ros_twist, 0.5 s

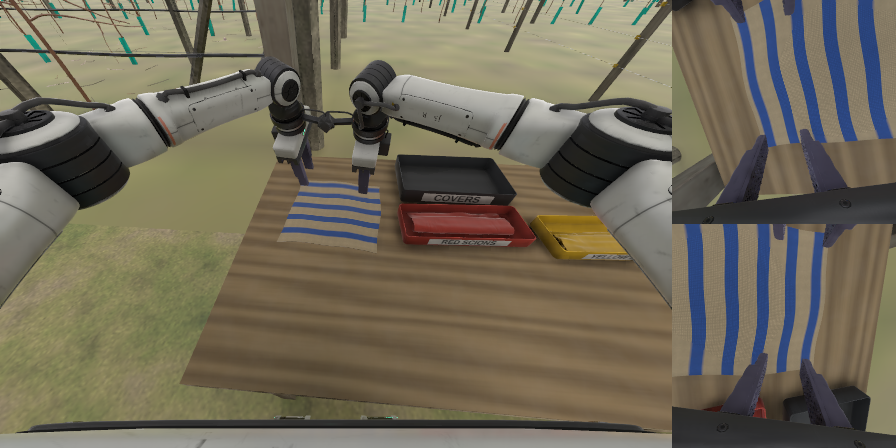R 630 -77 97, 30 -7 -95, 93 -20 31, 45. L 665 83 96, 30 -7 -95, -93 20 -31, 45. Base. Head 0 49. Camera 148 0 472, 66 0 -75, 0 -100 0

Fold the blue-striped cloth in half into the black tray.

right_twist: {linear: {x: -0.049, y: -0.014, z: -0.070}, angular: {x: 0.05, y: 0.31, z: 0.07}}
right_gripper: {position: 0.034}
left_twist: {linear: {x: -0.067, y: 0.008, z: -0.069}, angular: {x: 0.05, y: 0.28, z: 0.11}}
left_gripper: {position: 0.034}
cmd_vel: {linear: {x: 0.000, y: 0.000}, angular: {z: 0.000}}
head: {pan: 0.00, tilt: 0.00}
